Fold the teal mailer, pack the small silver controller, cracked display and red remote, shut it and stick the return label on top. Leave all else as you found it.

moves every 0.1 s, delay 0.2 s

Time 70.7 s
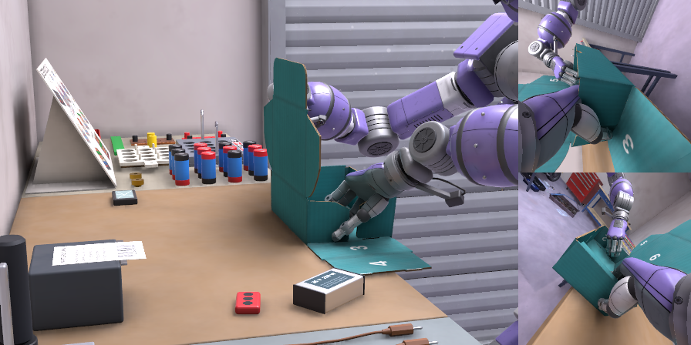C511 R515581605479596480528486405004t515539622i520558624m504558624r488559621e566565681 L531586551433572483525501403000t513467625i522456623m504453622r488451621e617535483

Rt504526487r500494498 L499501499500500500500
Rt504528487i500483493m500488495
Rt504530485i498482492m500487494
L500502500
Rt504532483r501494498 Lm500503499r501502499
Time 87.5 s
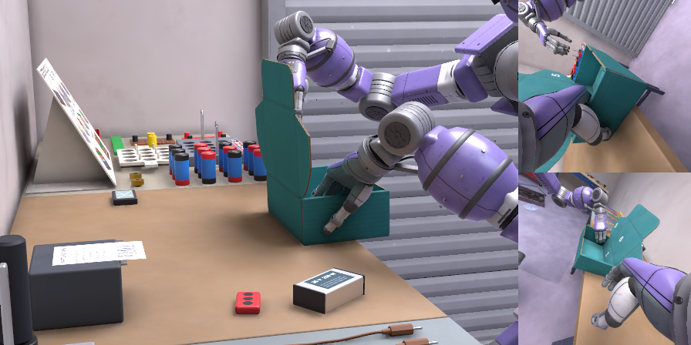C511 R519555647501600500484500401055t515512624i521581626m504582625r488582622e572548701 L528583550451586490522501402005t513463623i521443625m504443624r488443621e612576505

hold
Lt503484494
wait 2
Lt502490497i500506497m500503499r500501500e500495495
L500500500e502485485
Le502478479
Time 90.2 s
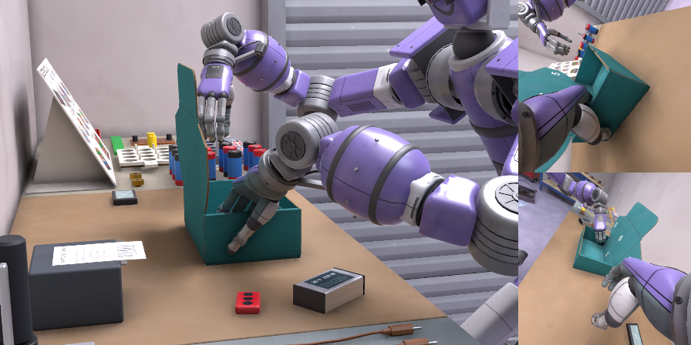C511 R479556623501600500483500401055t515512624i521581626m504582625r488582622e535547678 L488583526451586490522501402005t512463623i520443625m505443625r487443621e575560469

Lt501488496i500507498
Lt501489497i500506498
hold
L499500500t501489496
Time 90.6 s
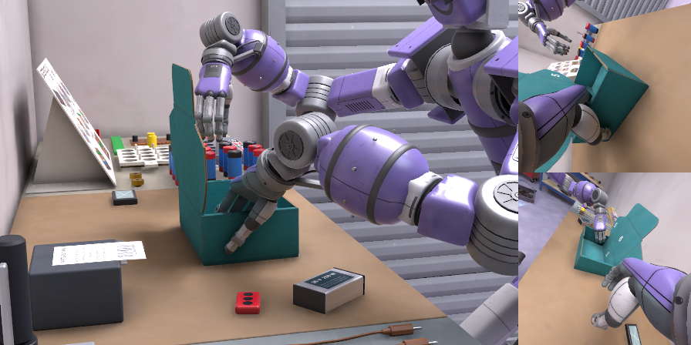C511 R480555623501600500483500401055t515512624i521581626m504582625r488582622e533547678 L488583526451586490522501403005t512463623i521443625m504443625r487443621e574560468

hold
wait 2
L500499500500500499500t501492497i500505498m500502499r500501500
L500499500500500498500t500498500i500501500m500501500r500501500
L500498500500500497500t500501500i500499500m500499500r500499500
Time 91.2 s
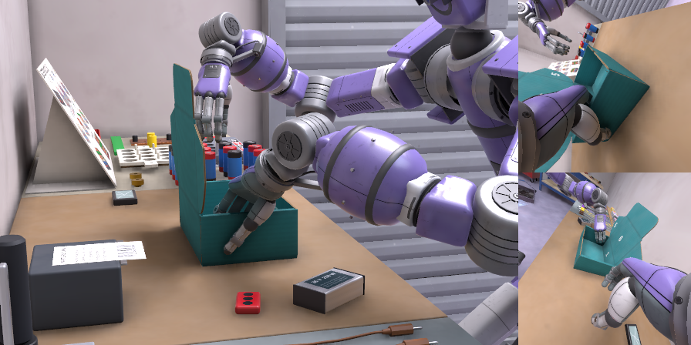C511 R479556623501600500483500401055t515512624i521581626m504582625r488582622e533547677 L488583526451586490522501403005t512464623i521443625m504443625r487443621e574560468

L500497500500500496500t500501500i500498500m500498500r500498500
L501491500501499493500t500501500i500498500m500498500r500497500
L503484500502499489500t500502500i500497500m500497500r500497500
L506473501503500485500t501507500i500494500m500493500r500492500
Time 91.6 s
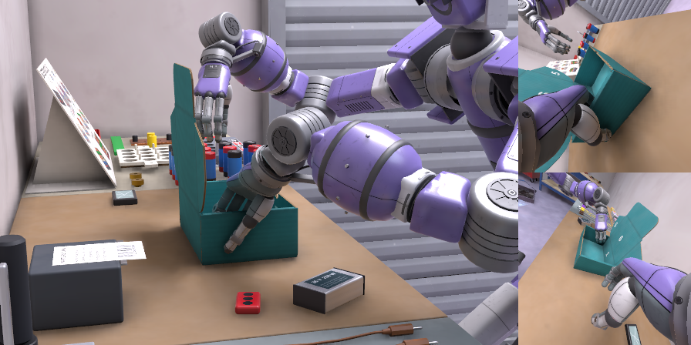C511 R479556623501600500483500401055t515512624i521581626m504582625r488582622e533547677 L489582526457590490523500403010t512466624i521441625m504441625r487441621e571558469

L509465501504500482500t502512500i500488500m500488500r500489500
L513460499504499481500t502517500i500484500m500484500r500486500
L517460493505496482500t502514500i500486500m500486500r500487500
L523469476505490485500i500491500r500490500
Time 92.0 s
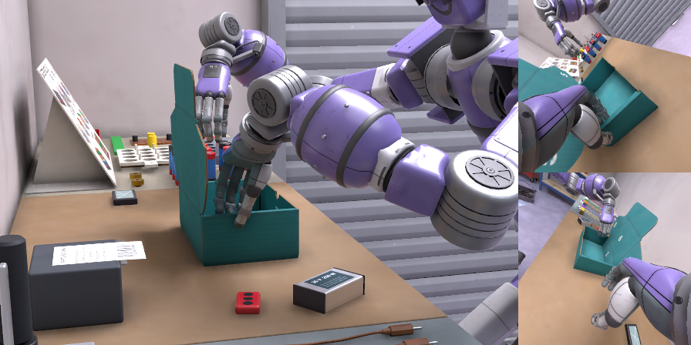C511 R479556623501600500483500401055t515512624i521581626m504582625r488582622e533547677 L493568526481598496523500403032t514477624i521430625m504430625r487430621e562550471

L529479457504483489500
L529487447502481493500
L524491444501481496500t500501501e546488473
L519495447500483498500
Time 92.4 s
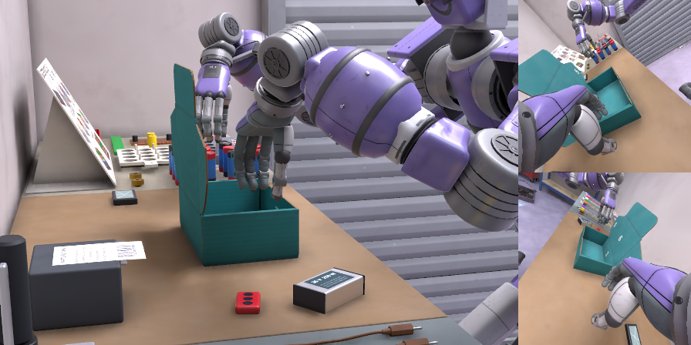C511 R479556623501600500484500401055t515512624i521581626m504582625r488582622e533547677 L506557510499600500544501410049t515485624i521421625m504421625r487420621e573545462

L515497453500486500500
L508499472500492500500
L502499491
hold
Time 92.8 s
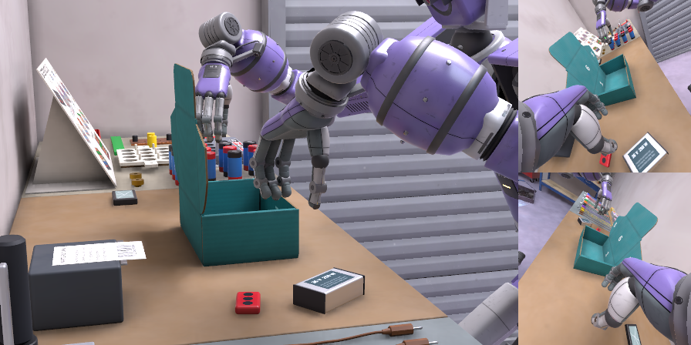C511 R479555623501600500483500401055t515512624i521581626m504582625r488582622e533547677 L513555491500600501562501421050t515486625i521421625m504421625r487420621e589541455

hold
R472501501500510500500t500497500i500503500m500503500r500503500 L491511496t500502500i500497500m500497500r500497500
R444502502500521500500t500494500i500506500m500505500r500506500 L481521490t500508500i500491500m500491500r500492500
R438504502501528500500 L473529486500502500500t500511500i500489500m500489500r500489500
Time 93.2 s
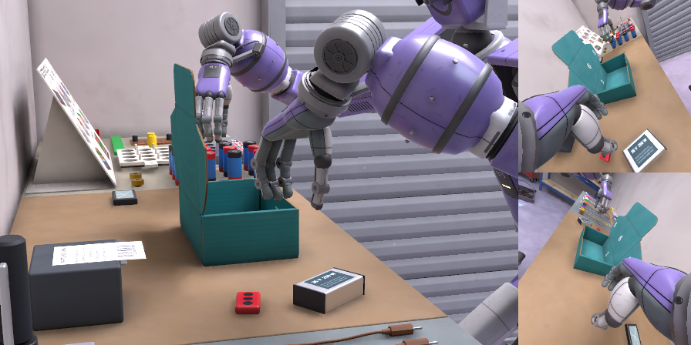C511 R475556623500600499478500403056t515511624i521582626m504583625r488583622e531547676 L511557490500600500562500421051t515486625i521421625m504420625r487420621e588541456

R444504503501534501500 L470531485
R456505504501541501500t500499500 L474528487499501500500
R463507504501547501500 L479524489499501500500
R470509503500545502500 L488514493
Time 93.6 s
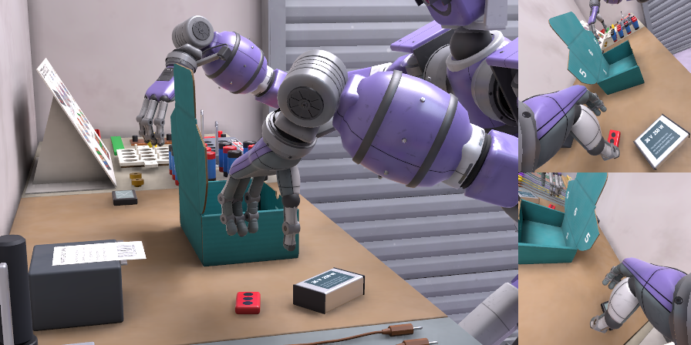C511 R451558624502600500433501426066t515506624i521587626m504587625r487588622e524545667 L499569484500600500560500420072t515496625i521410625m504410625r487409621e579546460

R473511502500539502500 L495505497
R474516502500526501500
R473521502500514501500
R476527502
